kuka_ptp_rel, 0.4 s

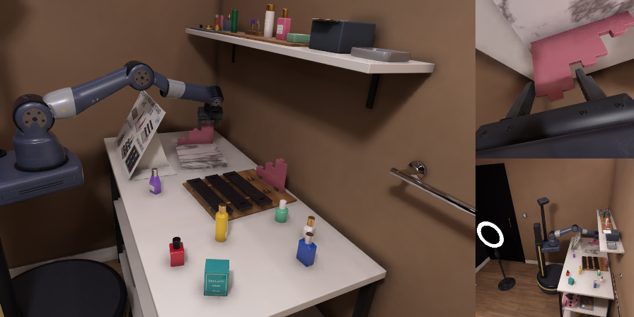R joints 11 77 25 38 70 96, 785 -3 115, 29 54 -79, -89 46 -1, 69. Torso joints 499. Base. Camera -179 -1192 605, 65 65 -40, 73 -69 7

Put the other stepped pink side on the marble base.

PTP_REL {A1 2.10, A2 -4.07, A3 2.89, A4 -0.10, A5 2.21, A6 -0.92}
